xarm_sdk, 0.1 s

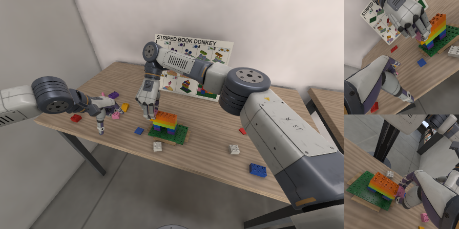R 528 57 849, -1 -2 -100, -94 34 0, 25, tips 15 25 124, 23 66 125, 6 66 125, -10 42 56, -22 41 51. L 498 220 842, 0 0 -100, -89 46 0, 71, tips 15 12 123, 15 -104 124, 6 -44 74, -10 -40 66, -22 -39 59. Base. Head -2 46. Camera 130 -3 1246, 70 -2 -71, -3 -100 0
right.set_servo_cartesian([527.8, 57.2, 849.3, 180.0, -1.2, -110.1])
right.set_gripper_position(226)
right.move_thumb(15.0, 25.2, 124.3)
right.move_index(23.2, 65.8, 125.2)
right.move_middle(6.4, 65.6, 124.9)
right.move_ring(-10.3, 41.9, 56.3)
right.move_little(-21.6, 40.9, 51.1)
left.set_servo_cartesian([497.9, 220.2, 841.6, -179.8, 0.1, -117.2])
left.set_gripper_position(632)
left.move_thumb(15.5, 12.4, 123.0)
left.move_index(15.4, -104.3, 124.2)
left.move_middle(6.0, -43.6, 74.3)
left.move_ring(-10.0, -39.7, 66.4)
left.move_little(-21.6, -39.3, 59.4)
base.move(0.0, 0.0, 0.0)
head.move(-2.0, 45.6)

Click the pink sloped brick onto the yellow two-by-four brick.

right.set_servo_cartesian([528.7, 57.2, 836.3, 179.9, -1.3, -110.0])
right.set_gripper_position(94)
right.move_thumb(19.0, 57.3, 112.3)
right.move_index(21.4, 50.7, 120.4)
right.move_middle(5.4, 50.7, 119.0)
right.move_ring(-10.5, 42.1, 56.1)
right.move_little(-21.6, 41.9, 51.1)
left.set_servo_cartesian([498.5, 220.4, 840.9, -179.9, 0.0, -117.2])
left.set_gripper_position(633)
left.move_thumb(15.4, 12.6, 123.2)
left.move_index(15.3, -105.9, 123.6)
left.move_middle(6.0, -43.5, 74.2)
left.move_little(-21.2, -39.1, 58.9)
base.move(0.0, -0.2, 0.0)
